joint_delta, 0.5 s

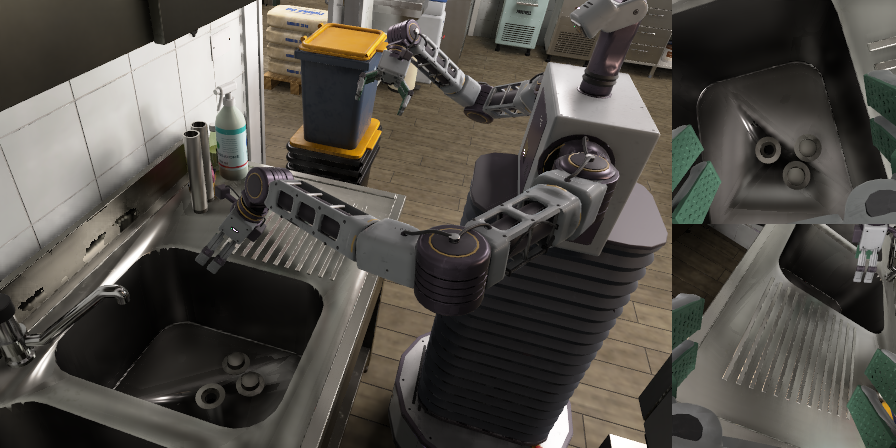R joints 39 48 -18 116 -75 84 -52, 502 -135 1149, 5 81 -58, 97 11 23, 112. L joints 86 61 -93 91 -112 56 39, 729 381 967, 54 2 -84, 4 -100 0, 112. Torso joints 351. Camera 278 1110 1677, 20 -77 -60, -95 -29 7

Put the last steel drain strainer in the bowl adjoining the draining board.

done
